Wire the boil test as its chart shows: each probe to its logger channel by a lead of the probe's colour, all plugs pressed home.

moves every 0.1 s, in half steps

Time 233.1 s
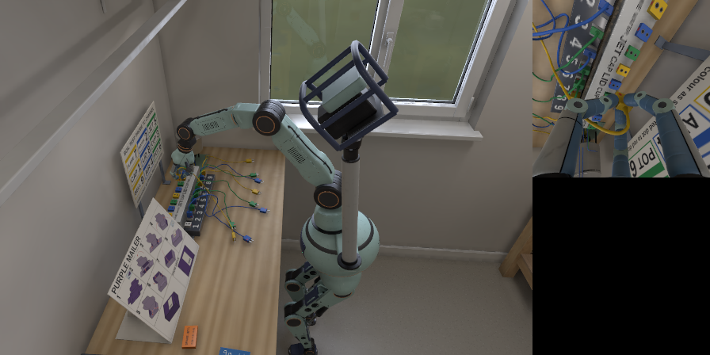C539 R410753568471596504405471509010t500487644i512506644m489505644e507667542

R531492392499498496500
R530500383498494495500
R529502385498494495500
R528516402498496495500i478490485m523489485
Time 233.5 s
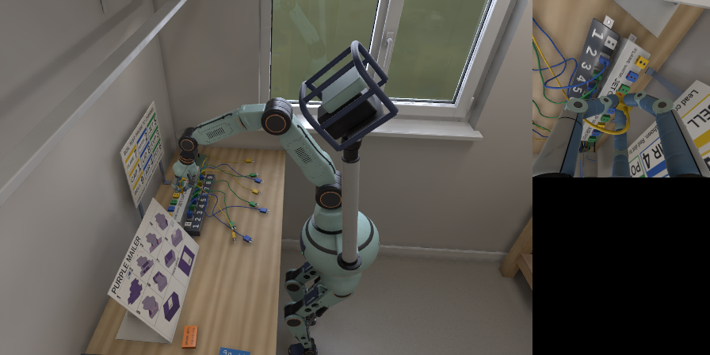C539 R416753544473596503404473507010t500487644i512506644m489505644e513661533

R526538420498498495500
R519570452500500494500
R512592479
R507590492499500497500
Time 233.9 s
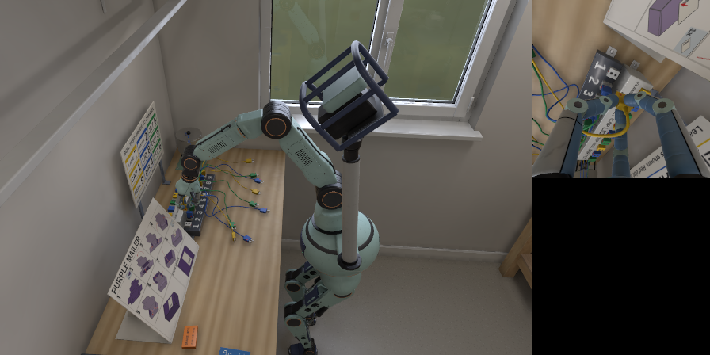C539 R421766532477597503403477506010t500487644i512506644m489506644e510662529

R504572499
R504546501
R502522501
hold
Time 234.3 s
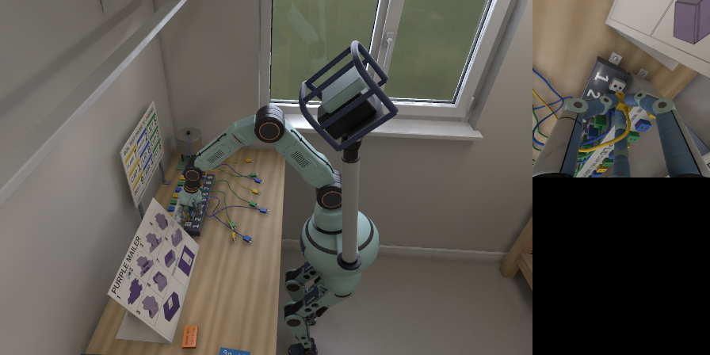C539 R421777532477597502403477506010t500487644i512506644m489506644e506666529

R500502500
hold
hold
R500506500
R500512500499500497500t500515492i477490485m524490484
